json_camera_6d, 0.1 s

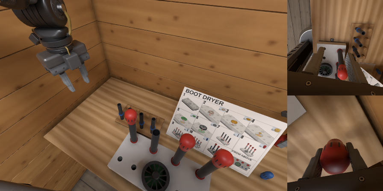R 687 229 615, 0 68 73, 78 -46 43, 46. L -214 -41 412, 0 68 73, 60 -58 55, 44. Base. Camera 695, 0 -69 -73
{"right": {"position": [0.687, 0.229, 0.615], "rotation": [-0.625, -0.570, 0.534, 0.781, -0.457, 0.426], "gripper": 0.046}, "left": {"position": [-0.214, -0.041, 0.412], "rotation": [-0.797, -0.441, 0.412, 0.604, -0.580, 0.547], "gripper": 0.044}, "base": [0.000, 0.000, 0.000]}

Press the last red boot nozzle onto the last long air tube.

{"right": {"position": [0.682, 0.191, 0.575], "rotation": [-0.625, -0.568, 0.535, 0.781, -0.455, 0.428], "gripper": 0.036}, "left": {"position": [-0.215, -0.041, 0.412], "rotation": [-0.797, -0.441, 0.412, 0.604, -0.581, 0.546], "gripper": 0.044}, "base": [0.000, 0.000, 0.000]}
